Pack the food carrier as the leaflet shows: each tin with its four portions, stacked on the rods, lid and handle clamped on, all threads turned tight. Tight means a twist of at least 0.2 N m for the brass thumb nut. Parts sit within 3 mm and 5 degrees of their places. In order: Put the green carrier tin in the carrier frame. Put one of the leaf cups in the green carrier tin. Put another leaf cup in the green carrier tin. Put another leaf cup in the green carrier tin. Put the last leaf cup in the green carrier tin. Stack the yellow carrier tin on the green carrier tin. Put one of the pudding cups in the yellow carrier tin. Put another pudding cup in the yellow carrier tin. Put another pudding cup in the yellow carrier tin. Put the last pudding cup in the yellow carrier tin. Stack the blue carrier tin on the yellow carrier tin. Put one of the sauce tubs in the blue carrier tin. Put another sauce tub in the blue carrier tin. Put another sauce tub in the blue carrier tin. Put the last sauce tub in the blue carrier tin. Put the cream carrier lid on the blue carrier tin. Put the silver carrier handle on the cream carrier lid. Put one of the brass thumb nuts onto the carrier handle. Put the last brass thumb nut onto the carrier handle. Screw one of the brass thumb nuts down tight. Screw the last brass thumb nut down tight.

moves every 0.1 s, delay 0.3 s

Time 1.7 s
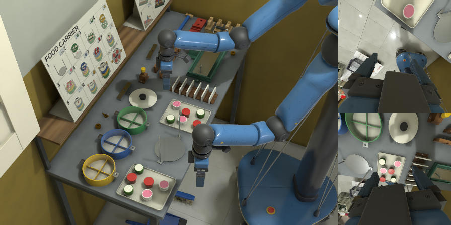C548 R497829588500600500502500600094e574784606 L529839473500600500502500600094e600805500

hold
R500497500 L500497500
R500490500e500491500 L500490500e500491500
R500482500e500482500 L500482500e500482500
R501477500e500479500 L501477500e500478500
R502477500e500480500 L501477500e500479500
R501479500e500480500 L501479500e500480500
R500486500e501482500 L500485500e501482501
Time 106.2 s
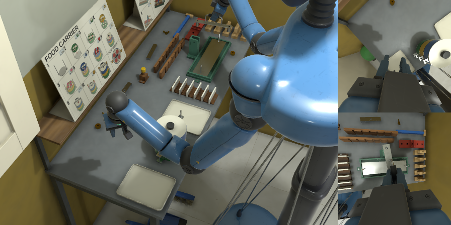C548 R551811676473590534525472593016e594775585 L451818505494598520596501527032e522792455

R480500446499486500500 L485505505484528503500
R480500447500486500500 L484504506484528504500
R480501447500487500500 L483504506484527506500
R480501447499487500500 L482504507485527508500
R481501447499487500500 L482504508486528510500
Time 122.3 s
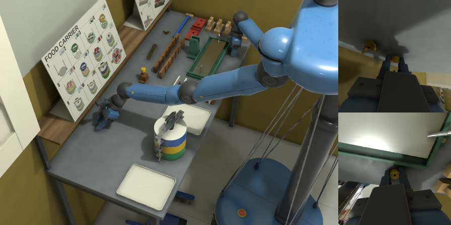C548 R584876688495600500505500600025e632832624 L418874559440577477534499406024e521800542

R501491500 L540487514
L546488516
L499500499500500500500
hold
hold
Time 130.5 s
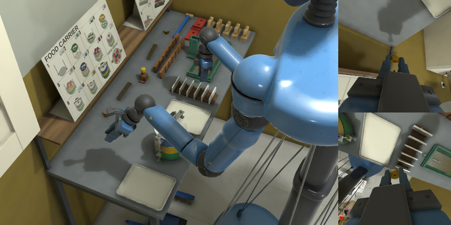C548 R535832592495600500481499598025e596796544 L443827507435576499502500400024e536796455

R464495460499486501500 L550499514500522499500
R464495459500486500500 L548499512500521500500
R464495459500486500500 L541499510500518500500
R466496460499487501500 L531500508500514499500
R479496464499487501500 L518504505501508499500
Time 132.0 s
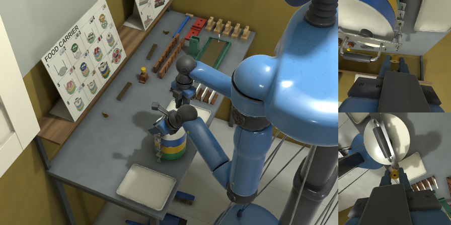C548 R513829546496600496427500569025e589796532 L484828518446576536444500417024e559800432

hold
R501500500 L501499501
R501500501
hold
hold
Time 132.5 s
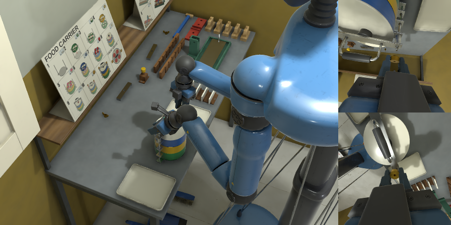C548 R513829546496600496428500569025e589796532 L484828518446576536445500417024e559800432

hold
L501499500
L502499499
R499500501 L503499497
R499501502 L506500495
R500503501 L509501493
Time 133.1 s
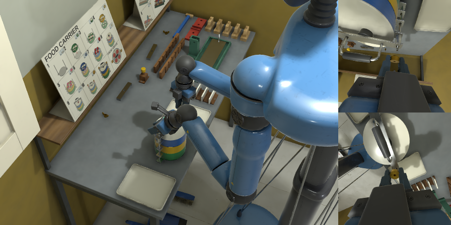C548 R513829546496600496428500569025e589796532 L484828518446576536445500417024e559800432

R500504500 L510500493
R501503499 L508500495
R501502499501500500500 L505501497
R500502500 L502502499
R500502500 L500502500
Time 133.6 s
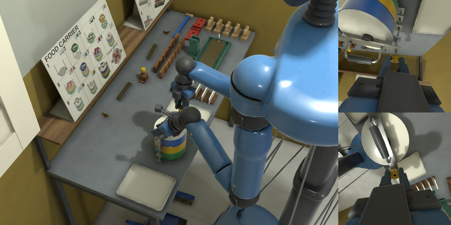C548 R513830547496600496428500569025e589796533 L487828516446576536445500417024e561799428

L500503500
L500503500
R500501500 L500502500
L500501500
hold
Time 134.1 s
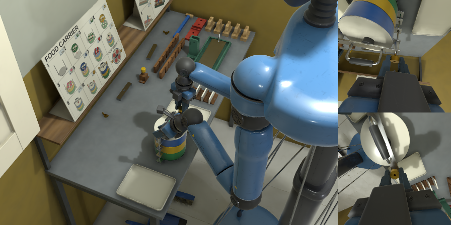C548 R513831546496600497428499569025e590796532 L489829515446576536445500417024e562799427

hold
L500501500499500499500
hold
R499499500
hold
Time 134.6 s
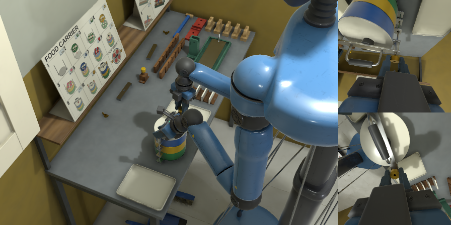C548 R513832546496600497428499569025e590796532 L489829515446576536445500417024e562799427

L500501499500500500500
hold
hold
hold
L500502500
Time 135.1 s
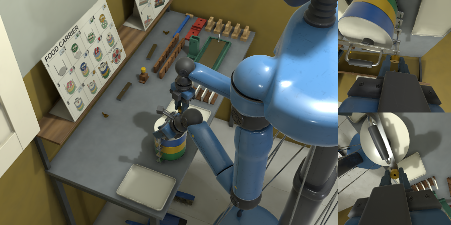C548 R513832546496600497428500569025e590796532 L489829515447577536444500417024e562799427

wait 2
L500503499
L499502499
L499502500
L500502501
hold
L501503500
hold
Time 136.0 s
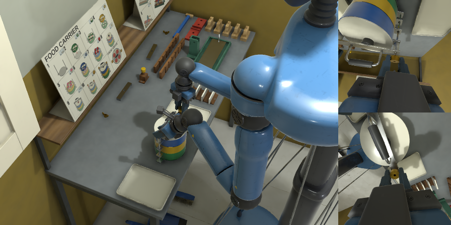C548 R513832546496600497428499569025e590796532 L489829515446577536445500417024e562799427

L501502499
hold
L500502498
hold
L499502498
hold
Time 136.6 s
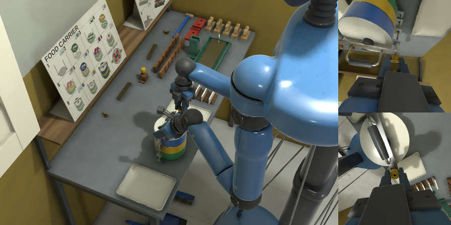C548 R512832546496600497428500569025e590796532 L489829515446576536445500417024e562799427

L498503499
hold
L497502501
hold
L499503502
hold
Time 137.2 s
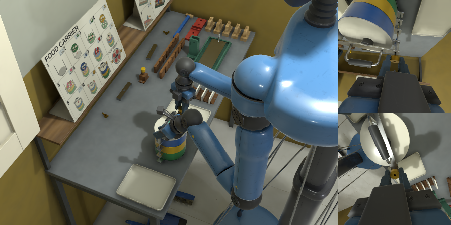C548 R513832546496600497428499569025e590796532 L489829514447576536444500417024e562799427

L499501500
hold
L499501499
L500502500
L500502500
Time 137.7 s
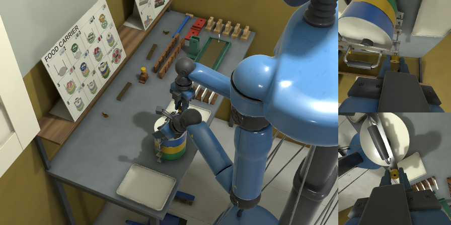C548 R512832546496600497428500569025e590796532 L488830515447577536444500417024e562799427

L500502500500500499500
L500502500
L500502500499500500500
L500503500
hold
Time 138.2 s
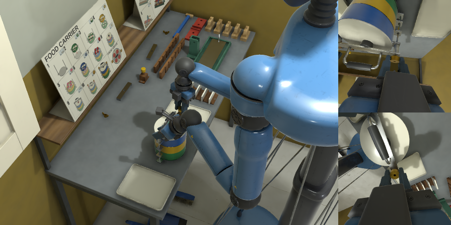C548 R512832546496600497428500569025e590796532 L489831515447577536444501417024e562799427

L500504500499500499500
hold
L500503499
hold
hold
L500500500500500500500
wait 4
R500503500
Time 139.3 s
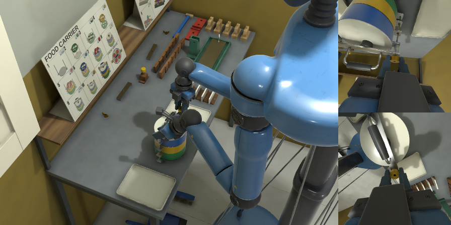C548 R513832546496600497428500569025e590796532 L489831515447577535444500417024e562799427

R500506501500500500510 L500500500500500500510
R501505500499500500507 L500500500500500500507
hold
hold
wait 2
R500500500501499500500 L500500500499500499500
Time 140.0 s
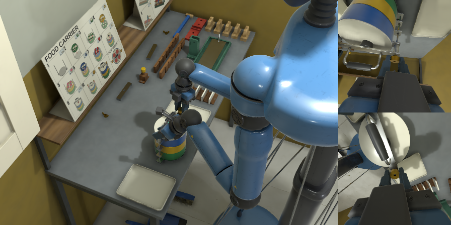C548 R513833546496600496428500569034e590796532 L489831515447577535444500417024e562799427

R500500500501492499500 L500502500494500491500
R500500500501484499500 L501504499488500483500
R499500501501481499500 L501505499484500477500
R499501501501481499500 L502505499483496474500
R499501500502481499500 L502503499487479474500
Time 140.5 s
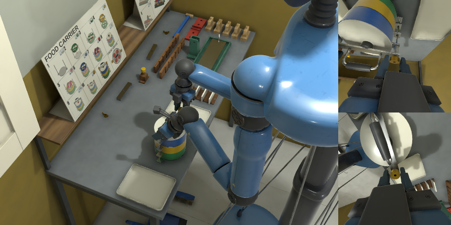C548 R513834546497600497422500562032e590796532 L489832515455584530445500417031e560800430

R500500500502482499500 L502502498490460476500
R501500499501482499500 L502500498494451483500
R501500499501481500500 L502499499498450490500
R500499500501481500500 L502499499500450495500
R500499500501481500500 L501499499500449499500
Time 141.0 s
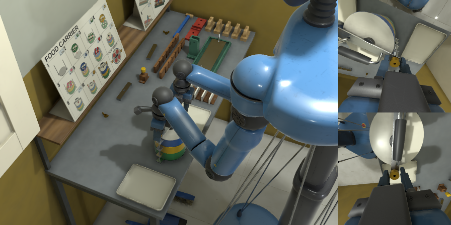C548 R512834547500600499405500530032e588796532 L489834514494600502484501401031e543798452

R500500500500481500500 L500500500500450500500
R500500500500482500500 L500500501500450500500
R500500500500482500500 L500500500500449500500
R500500500500481500500 L500500500500450500500
R501500500500481500500 L500500500500450500500
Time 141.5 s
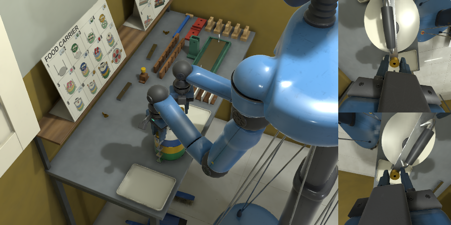C548 R513834547501600500400501493032e588796532 L490834514500600500572500431031e540797455

R500499500500482501500 L500500500500450500500
R500499500500482501500 L500500500500450500500
R500500500500481500500 L500499500500449500500
R500500500500481500500 L500499500500449500500
R500500500500481500500 L500500500500450500500
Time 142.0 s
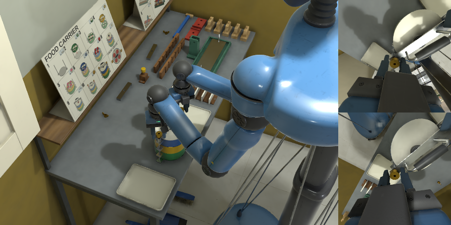C548 R512834547500600500409500458032e588796532 L490834514500600500598500521031e540797455

R501500500500482500500 L501500500500450500500
R501500499500482500500 L501500500500450500500
R500499499500481500500 L500500500500450500500
R500499500500482500489 L500500500500453500490
R500500500500490500500 L500499499500471500500
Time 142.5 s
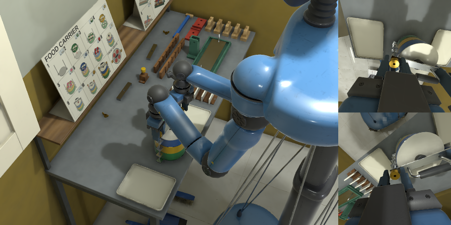C548 R513834547500600500430500428032e588796532 L490834514500600500537500593031e540797455

R500500500500497500500
L500500500500499500500
hold
hold
R500500500500504500495 L500500500500504500495
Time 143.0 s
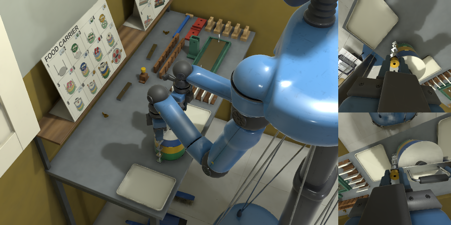C548 R513834547500600500447500415025e588796532 L490834514500600500483500599025e540797455

R500500500500524500500 L500500500500524500500
R500500500500545500500 L500500500500545500500
R500500500500554500500 L500500500500554500500
R500500500500556500500 L500500500500556500500
R500500500500556500500 L500500500500556500500
R500500500500556500500 L500500500500556500500
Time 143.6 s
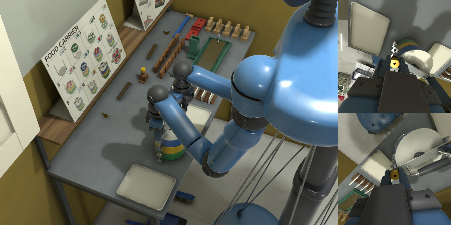C548 R513834547500600500420500440025e588796532 L490834514500600500519500598025e540797455

R500500500500556500500 L500500500500556500500
R500500500500556500500 L500500500500556500500
R500500500500556500500 L500500500500556500500
R500500500500556500500 L500500500500556500500
R500500500500556500500 L500500500500556500500
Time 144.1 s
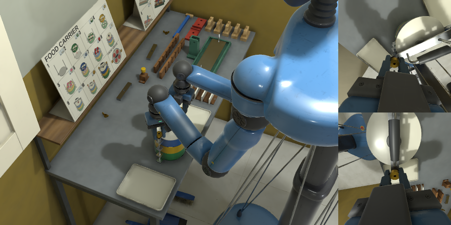C548 R513834547500600500414500552025e588796532 L490834514500600500598500518025e540797455

R500500500500556500500 L500500500500556500500
R500500500500556500500 L499500500500556500500
R500500500500556500500 L499500500500556500500
R500500500500556500500 L499500500500556500500
R500500500500552500500 L499500500500552500500
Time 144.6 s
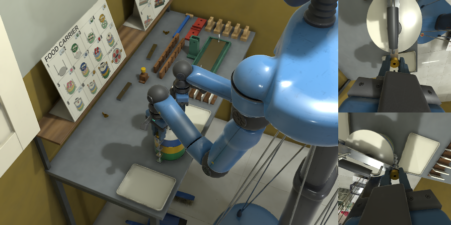C548 R513834546500600500506500600025e588796532 L490834514500600500562500422025e540797455

R500500500500532500500 L499500500500532500500
R500500500500511500500
hold
L499500500500500500500
hold
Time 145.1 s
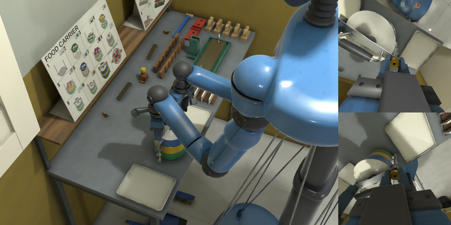C548 R513834546500600500576500565025e588796532 L490834514500600500486500401025e540797455

hold
R500500500500500500510 L499500500500499501510
R500500500500500500507 L499500500500499501507
hold
L499500500500500500500
hold
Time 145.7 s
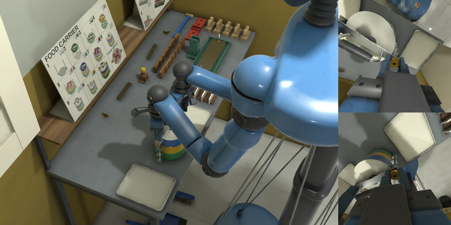C548 R513834546500600500577500563025e588796532 L490834514500600500484500401025e540797455

hold
R500499500500496500500 L501500500500495500500
R500499500500476500500 L501500500500476500500
R500500500500455500500 L501500500500455500500
R500500500500446500500 L500499500500446500500
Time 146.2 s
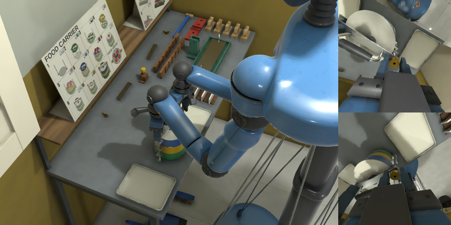C548 R512834547500600500577500563032e588796532 L490834514500600500484500401032e540797455

R500499500500444500500 L500499500500444500500
R500499500500444500500 L500500500500444500500
R500500499500444500500 L500500500500444500500
R500500499500444500500 L500500500500444500500
R500499500500444500500 L500499500500444500500
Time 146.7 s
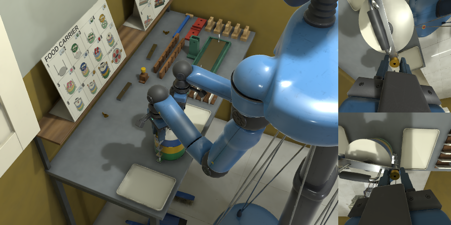C548 R512834547500600500509500600032e588796532 L490834514500600500560500420032e540797455

R500499500500444500500 L501499500500444500500
R500500500500444500500 L500500500500444500500
R500500500500444500500 L500500499500444500500
R500500500500444500500 L500500499500444500500
R501500500500445500500 L500500500500445500500
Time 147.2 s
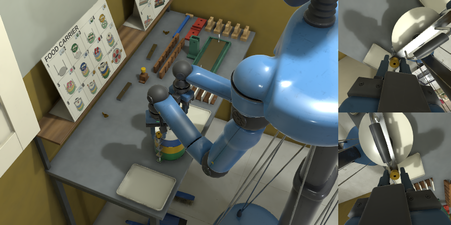C548 R512834546500600500416500554032e588796532 L490834514500600500599500516032e540797455

R501499500500444500500 L500500500500444500500
R500499500500444500500 L501499500500444500500
R500500500500448500490 L501499500500448500489
R500500500500468500500 L500500500500468500500
hold
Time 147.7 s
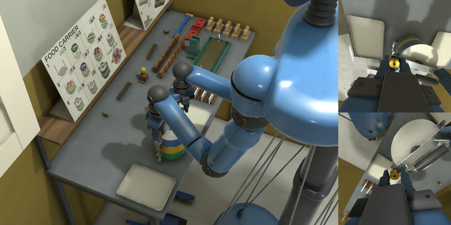C548 R513834546501600500413501452032e588796532 L490834514500600500533500594032e540797455

hold
R500500499500500500500 L500499500500500500500
hold
R500500500500504500495 L500500500500504500500
R500500500500524500500 L500500500501524500495
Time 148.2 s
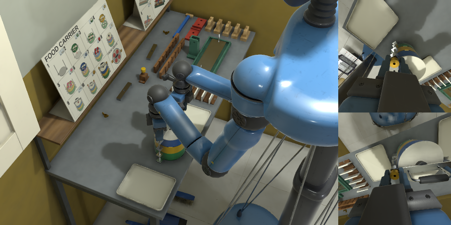C548 R512834547501600500446501416026e588796532 L490834514500600500484500599025e540797455

R500500499500545500500 L500500500500545500500
R500500499500554500500 L500500500500554500500
R500500499500556501500 L500500500500556500500
R500500499500556501500 L500500500500556500500
R500500499500556500500 L500500500500556500500
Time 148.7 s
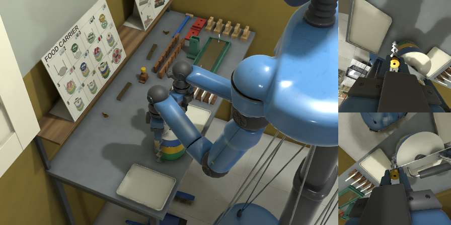C548 R513834547501600500420501440025e588796532 L490834514500600500520500598024e540797455

R500500499499556500500 L500500500500556500500
R500500499499556500500 L500500500500556500500
R500500499500556500500 L500500500500556500500
R500500499500556500500 L500500500500556500500
R500500499500556500500 L500500500500556500500
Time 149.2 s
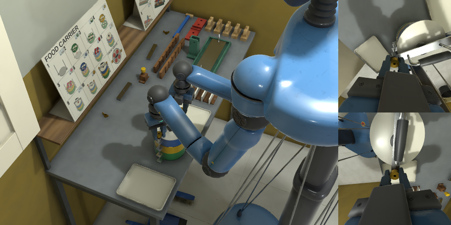C548 R513834547500600500410500543025e588796532 L490834514500600500596500529024e540797455

R500500500500556500500 L500500500500556500500
R499500500499556500500 L500500500500556500500
R499500500499556500500 L500500500500556500500
R499500500500555500500 L500500500500556500500
R499500500500552500510 L500500500500552500510
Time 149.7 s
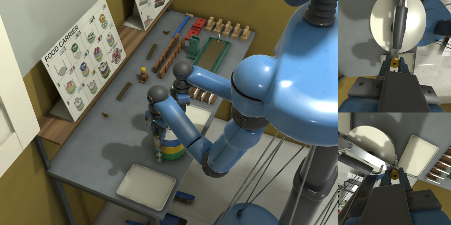C548 R513834546500600500484500599025e589796532 L490834514500600500578500437024e540797455

R500500500500532501507 L500500500500532500507
R500500500500511501500 L500500500500511500500
hold
R500500500500496500500 L500499500500496500500
R500500500500475500500 L500499500500475500500
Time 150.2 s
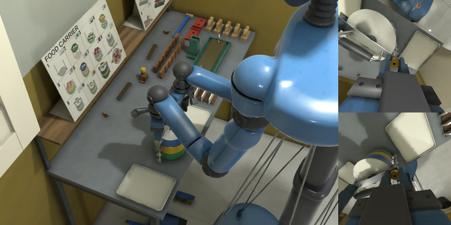C548 R513834546500600500576500565031e589796532 L490834514500600500486500401024e540797455

R500499500500454500500 L500499500500454500500
R500499500500446500500 L500500500500446500500
R500499500500445500500 L500500500500444500500
R501500500501444500500 L500500499500444500500
R501500500501444500500 L501499499500444500500
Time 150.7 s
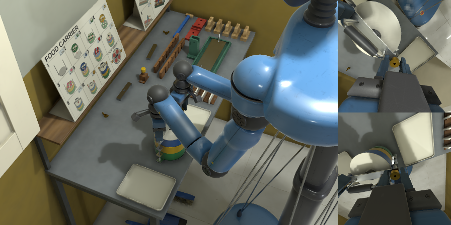C548 R512834546499600500549501587032e589796532 L490834514500600500521500402031e540797455

R500500499500444500500 L501499500500444500500
R500499499500444500500 L500500500500444500500
R500499500500444500500 L500500500500444500500
R500500500500444500500 L500500500500444500500
R500500500501444500500 L500500500500444500500
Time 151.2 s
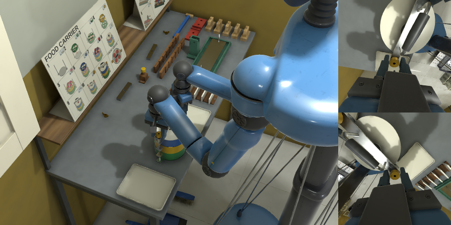C548 R512834546500600499447500585032e589796532 L490834514500600500596500473031e540797455

R500500500501444500500 L500499500500444500500
R500500500500444500500 L500499500500444500500
R500499500500444500500 L500500500500444500500
R500499500500444500500 L500500500500444500500
R500500500500448500500 L500500500500448500500
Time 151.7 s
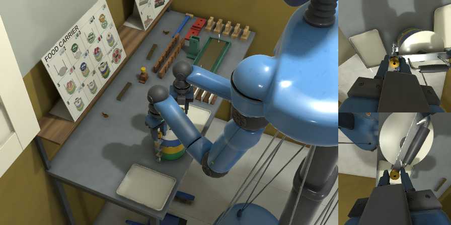C548 R512834546500600500400500493032e588796532 L490834514500600500569500572031e540797455

R500500500500468500500 L500500500500469500500
L500499500501490500500
hold
R501500500500500500500 L501500499500500500500
hold
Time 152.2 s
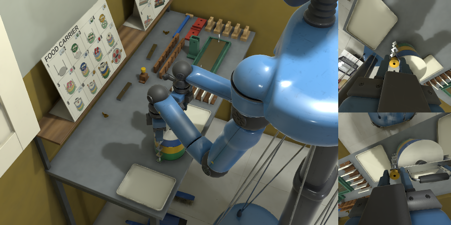C548 R512834546501600500446500416032e588796532 L490834514500600499485501599031e540797455

R500499500
hold
hold
L499500500
hold
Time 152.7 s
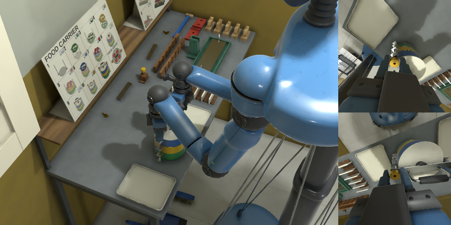C548 R513834546501600500447500415032e588796532 L490834514500600500483500599031e540797455

hold
L500500500
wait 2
R500500500500500500489 L500500500500500500490
R500500500500504500500 L500500500500504500500
R500500500500524500500 L500499500500524500500
R500500500500545500500 L500499500500545500500
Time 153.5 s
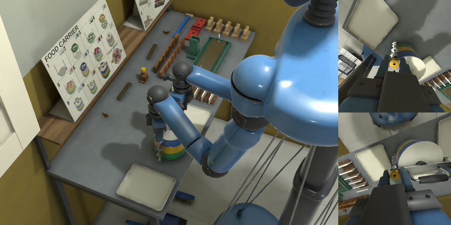C548 R512834546501600500447500415032e588796532 L490834514500600500483500599031e540797455

R500500500500554500500 L500500500500554500500
R500499500500556500500 L500500499500555500500
R500500500500556500500 L500500499500556500500
R500500500500556500495 L500500499500556500495
R500499500500556500500 L500500499500556500500
